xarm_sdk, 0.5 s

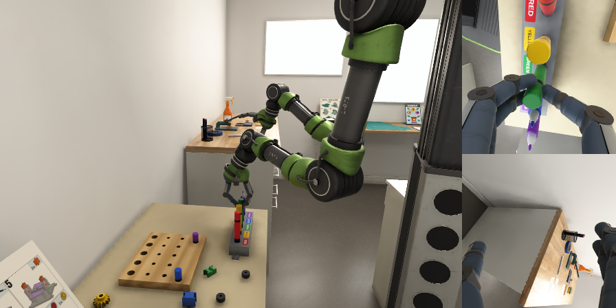R 568 -374 321, 80 -25 -54, 52 -16 84, 126, tips 0 -75 146, 12 74 147, -12 74 147. L 455 -7 129, -9 -4 -99, 95 30 -10, 6, tips 0 10 142, 12 -11 145, -12 -15 146. Base. Camera 73 889 594, 40 -87 -28, -91 -42 0
right.set_servo_cartesian([568.3, -374.2, 320.5, 123.0, -0.1, 72.7])
right.set_gripper_position(850)
right.move_thumb(0.0, -74.9, 145.6)
right.move_index(11.5, 73.7, 146.7)
right.move_middle(-11.5, 73.7, 146.7)
left.set_servo_cartesian([454.6, -7.0, 128.8, -174.2, 0.7, 107.7])
left.set_gripper_position(41)
left.move_thumb(0.0, 10.0, 141.7)
left.move_index(11.5, -11.0, 144.8)
left.move_middle(-11.5, -15.3, 146.2)
base.move(0.0, 0.0, 0.0)

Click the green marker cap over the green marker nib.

right.set_servo_cartesian([568.9, -374.3, 320.0, 123.0, -0.1, 72.7])
right.move_index(11.5, 73.6, 146.8)
right.move_middle(-11.5, 73.6, 146.8)
left.set_servo_cartesian([455.0, -7.2, 149.0, -174.3, 0.6, 107.7])
left.set_gripper_position(118)
left.move_thumb(0.0, 18.4, 142.6)
left.move_index(11.5, -19.3, 145.0)
left.move_middle(-11.5, -22.7, 146.3)
